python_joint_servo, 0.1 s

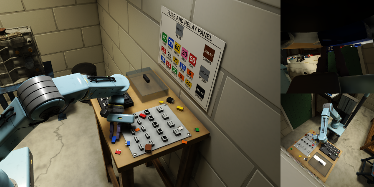R joints 17 43 41 91 -94 125 -66, 539 -32 864, -35 -61 -70, 87 -50 0, 14. Torso joints 353. Base. Camera 425 -567 1509, 31 71 -63, 92 -40 0
arm.servo_j([0.289, 0.754, 0.720, 1.581, -1.640, 2.176, -1.149])
arm.gripper.move(0.014)
torso.move(0.353)
base.move(0.000, 0.000, 0.000)

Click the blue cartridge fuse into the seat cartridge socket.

arm.servo_j([0.286, 0.743, 0.715, 1.577, -1.637, 2.183, -1.165])
arm.gripper.move(0.000)
